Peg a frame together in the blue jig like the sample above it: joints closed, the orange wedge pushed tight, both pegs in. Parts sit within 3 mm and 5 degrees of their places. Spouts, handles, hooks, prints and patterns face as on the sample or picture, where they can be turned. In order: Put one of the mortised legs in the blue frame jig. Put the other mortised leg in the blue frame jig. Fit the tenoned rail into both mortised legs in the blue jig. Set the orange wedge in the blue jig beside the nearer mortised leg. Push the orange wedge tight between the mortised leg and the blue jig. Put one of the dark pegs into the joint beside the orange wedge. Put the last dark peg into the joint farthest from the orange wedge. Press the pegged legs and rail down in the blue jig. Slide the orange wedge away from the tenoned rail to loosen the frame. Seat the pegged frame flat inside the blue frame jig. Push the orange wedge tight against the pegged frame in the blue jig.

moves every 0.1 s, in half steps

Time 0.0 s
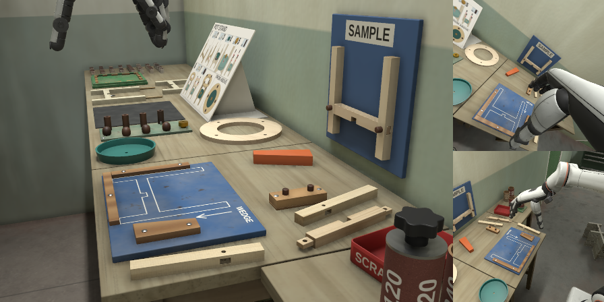C519 R452517448501600500597499526136t521485675i530648677m506649678r482650673l460647646e324438467

hold
hold
Ri501500500m501500500r500485502l500497502
Ri503500500m502500500r501441491l502469509
Rm503500500r502417458l509424494
Ri502501500r503433425l510416454
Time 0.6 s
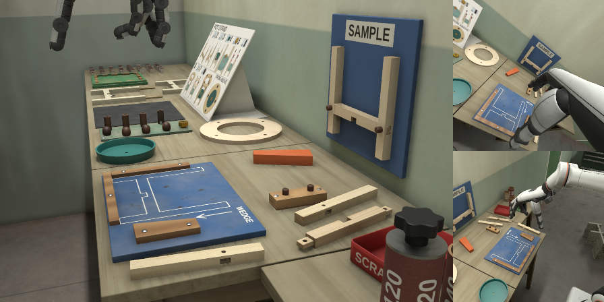C519 R452517448501600500597499526136t521485675i533648677m508649678r484570643l467584648e324438467

Rr502472437l506449436
Rr501496469l501488453
Rr501500493l500502480
Rr500500497l501500495
Rr500500498l501500497 B500498500
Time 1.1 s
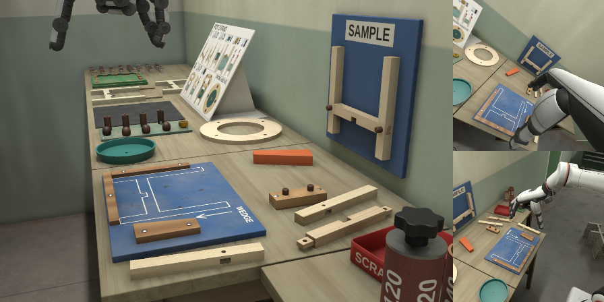C519 R452517448501600500597499526136t521484675i533648677m509649678r486557595l470554587e324438467

Rl501501498 B501493500
B503485500
B504477500
B506470500
B507464500
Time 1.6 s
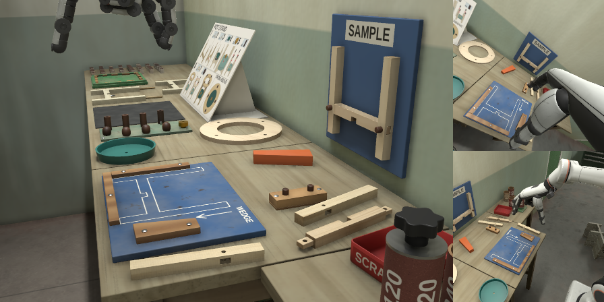C519 R457517438501600500597499526136t521484675i533648677m509649678r486557594l470555585e328438459

R500500498 B508458500
B508451500
B509446500
B511441500
B512437500
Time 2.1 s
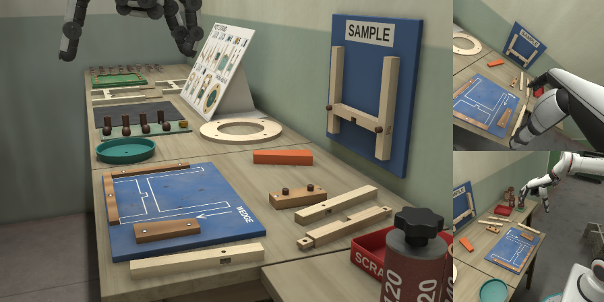C519 R468517415501600500597499526136t521484675i533648677m509649678r486557594l470555585e340438434

B512434500
B512433500
B512431500
B512430500
B513429500
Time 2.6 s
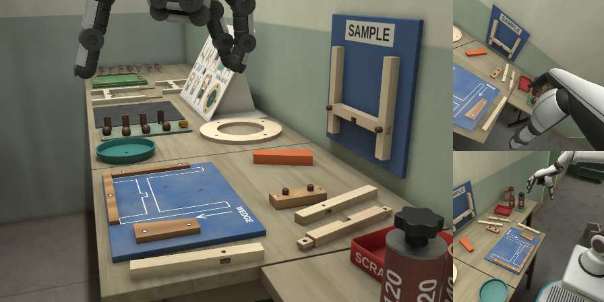C519 R485517377501600500597499526136t521484675i533648677m509649678r486557594l470555585e356438400

B513429499
B512432499
B512435500
B511437500
B511440500
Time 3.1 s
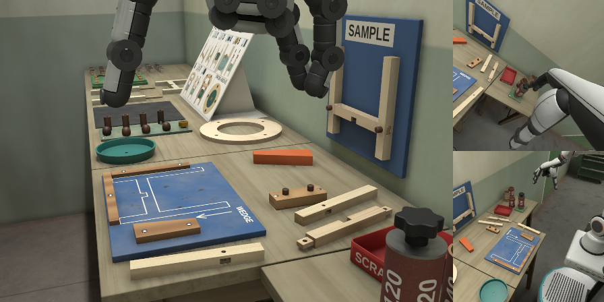C519 R501517343501600500597499525136t521484675i533648677m509649678r486557594l470555585e372438366

B510446500
B509451500
B508457500
B507462500
B506468500
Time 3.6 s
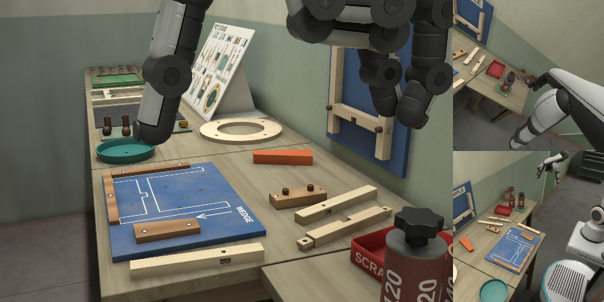C519 R511517321500600500597499525136t521484675i533648677m509649678r486557594l470555585e383438342

B504476500
B503484500
B501491500
hold
hold
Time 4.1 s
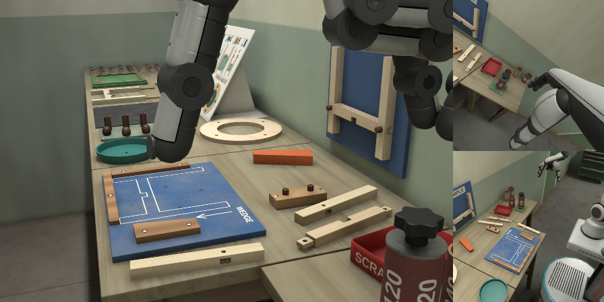C519 R514517315500600500597500525136t521484675i533648677m509649678r486557594l470555585e386438335

hold
hold
hold
B500504500
B500515500
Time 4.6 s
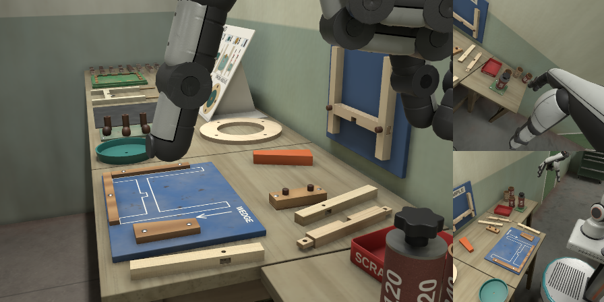C519 R513517315501600500597499525136t521484675i533648677m509649678r486557594l470555585e386438336

B500530500
B500542500
B500543500
B500533500
B500516500
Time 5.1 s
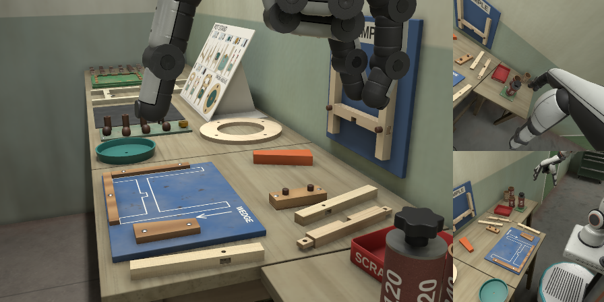C519 R508516336501600499597499525136t521484675i533648677m509649678r486557594l470555585e381438354

hold
hold
hold
hold
hold
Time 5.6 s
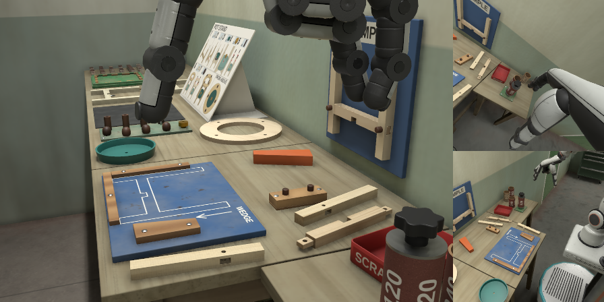C519 R508517334501600500597499525136t521484675i533648677m509649678r486557594l470555585e381438354

hold
hold
R510514524500508500500t500504501i501495501m500496500
R521528553500518500500t500510502i501490501m500490500
R528538570500522500500t500512501i500490500m500488500
R531540577498524500500t500513500m500488500
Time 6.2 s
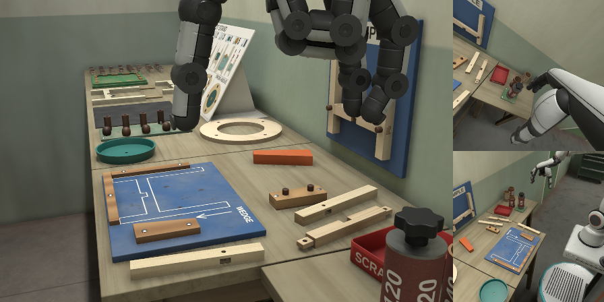C519 R512522344500600500599500515122t522494677i534636679m509639678r486557594l470555585e381438353

R533542577498524498500t500510500i500493499m500488500
R533540575500524498500t500511500i500490500m500488500
R529538573500524498500t500512500i500489500m500488500
R529538574501522496500t500510500i500489500m500488500
R529538574500522498500t500510500i500489500m500488500
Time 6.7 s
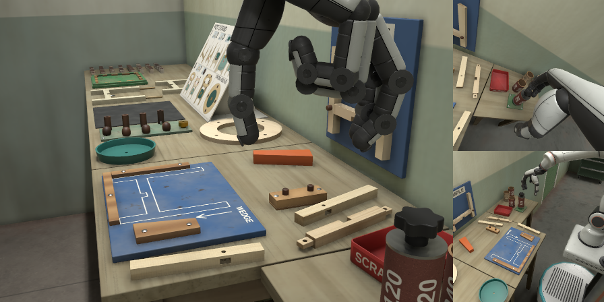C519 R521533364500600500600500492087t522512677i533622678m509620678r486557594l470555585e390438352

R531542577500524498500t500509500i500489500m500488500
R536544582500526498500t500509500i500488500m500488500
R536548590500530498500t500509500i500488500m500488500
R539550595500532498500t500509500i500487500m500489500
R541554599500532498500t500510500i500494500m500495500
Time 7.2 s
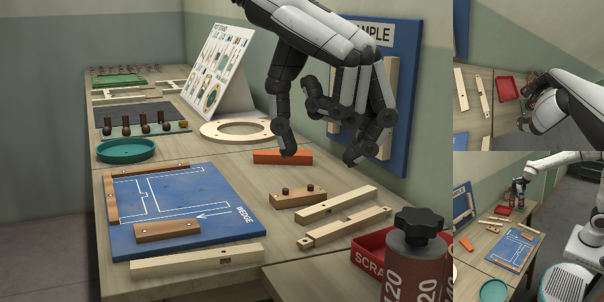C519 R531546387500600500594500466053t522527677i533602678m509600678r486557594l470555585e410440360

R543556599500532498500t500505500m500499500
R543554599500532498500t500508498i500494498m500494498r500501498l500500498
R542554601500534498500t500502500i500497500m500498500r500501500l500500499
R541554599500532498500t500504500i500498500m500499500
R539552595502530498500t501515497i499494499m500494498r500500498l501501498
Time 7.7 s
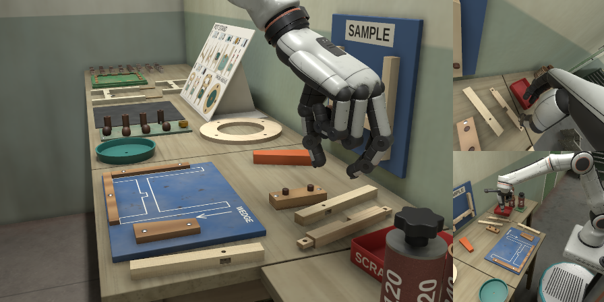C519 R543561415500600499579500438039t522535676i533596678m509596678r486558593l470555584e434456381

R538550590502530498500t500501500i500501500m500501500r500500501l500500501
R536544580500526498500i500502501l500500501
R533540573500524498500
R529536564502520498500
R521538551502516498500
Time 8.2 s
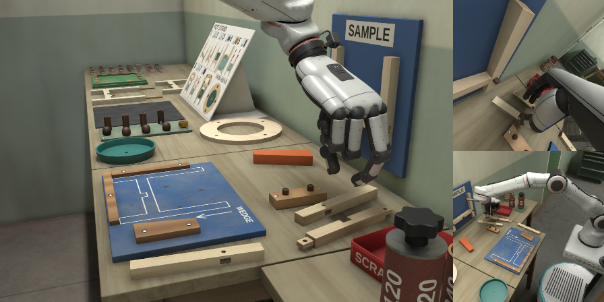C519 R553574437500600499560499420038t521537676i533596678m509596677r486558594l469556585e450482399

R514534533502510498500
R509518516
R504502503
R498494498502500500500
R498496498
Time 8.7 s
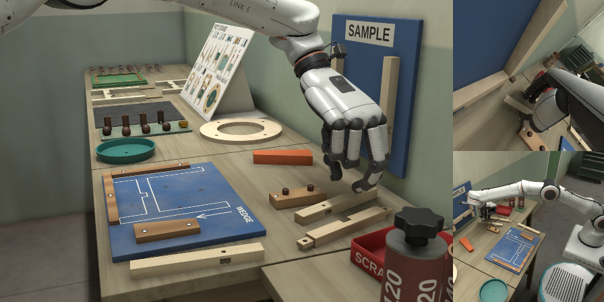C519 R555579442500600500557500418038t521537676i533596678m509596677r486558594l469556585e453492403

hold
hold
hold
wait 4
R499496496
R497494493
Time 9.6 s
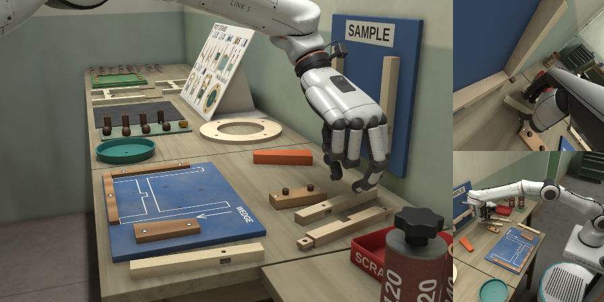C519 R555579441500600500557500418038t521537676i533596678m509596677r486558594l469556585e453492403

hold
hold
hold
R498516500
R496532499
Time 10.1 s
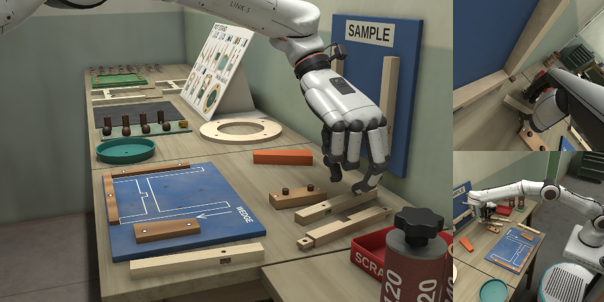C519 R555579441500600500557500418038t521537676i533596678m509596677r486558594l469556585e453492402

R496536499
R498526498
R498514498
R498504498
R498498498
hold
Rt500503500i500496499m500498500
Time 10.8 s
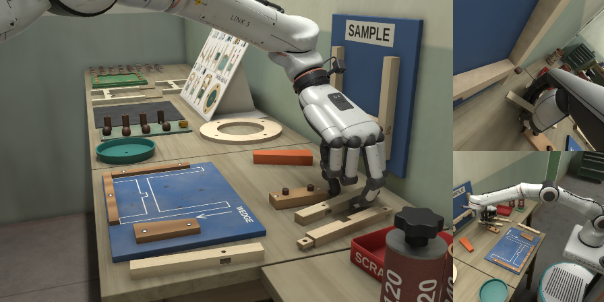C519 R554586441500600500557500418038t521537676i533596678m509596677r486558594l469556585e453494403

R498498498t500508500i500490499m500492500
Rt500512500i500487500m500489500
R498500498t500511500i500490500m500489500
Rt500502500i500499500m500499500r500500499
Rt501509497i499498498m500498498r500500497l501500497
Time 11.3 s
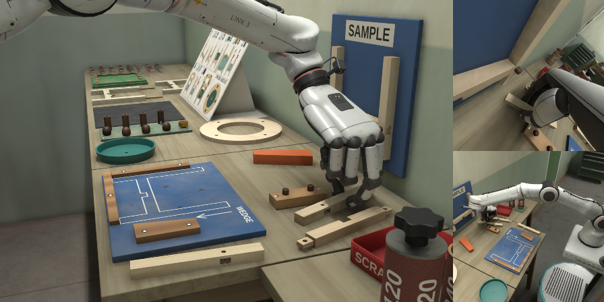C519 R554586441500600500557500418019t521545677i534585678m509587678r486558594l469556585e453494403

Rt502516494i499494497m500494496r500500496l501501496
R498492498t502518494i499492497m500492496r500500496
R498468498i499490497m499491497r500500496l501501496
R492444501m499491497r500500496
R465442512500504500500r500501496l501501497
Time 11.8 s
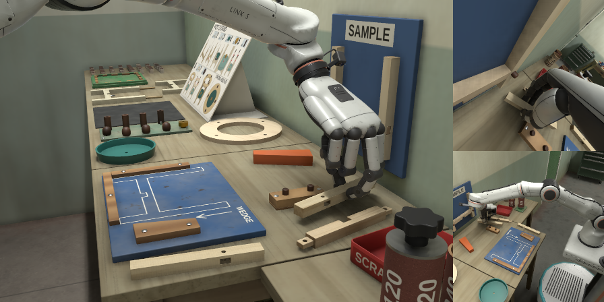C519 R554581441500600500557500418017t522548676i534586678m509586677r486557587l470557579e452491403

R434454524500510500500t501517495r500501496l500501497
R408476538500514500500
R392492543498514500500r500501496l500501497
R386500544498516500500
R388502544500516502500r499501497l500501497
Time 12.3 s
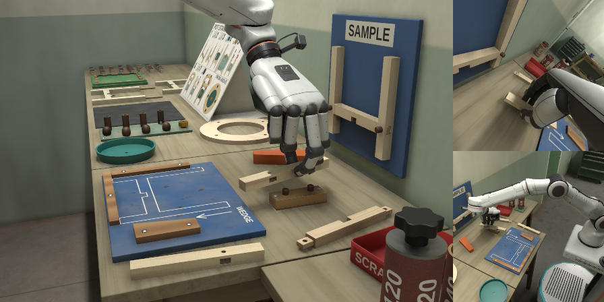C519 R533575451501600500548499412017t522548676i534585678m509586677r486559582l469559575e441480407

R388502544500516502500
R388502546500516502500r499502498
R388502546500516502500
R388502546499516504500
R390502543499514504500
